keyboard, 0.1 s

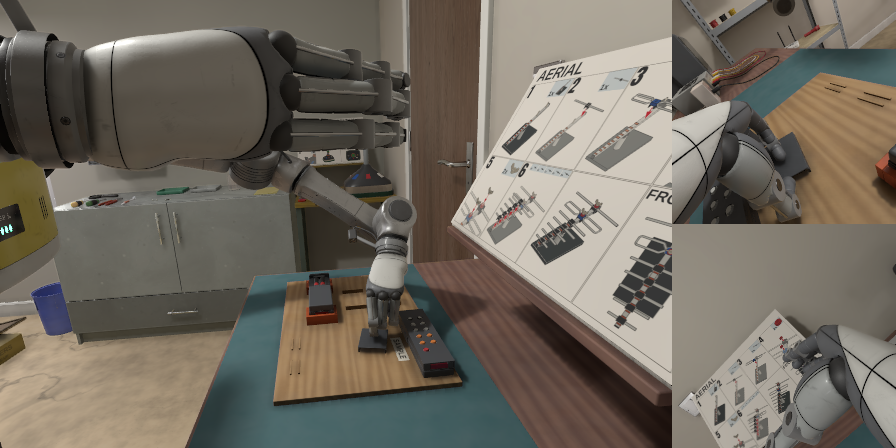R -14 -15 305, 49 14 86, 87 -1 -49, 104, tips 9 -10 133, 25 112 135, 7 113 135, -11 113 131. L 50 390 666, -12 99 -10, 17 12 98, 11, tips 16 -31 122, 18 -70 123, 6 -47 80, -11 -43 71. Base. Camera 410, -2 25 97, 100 6 0

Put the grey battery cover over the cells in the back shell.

L> a2 s6 z2
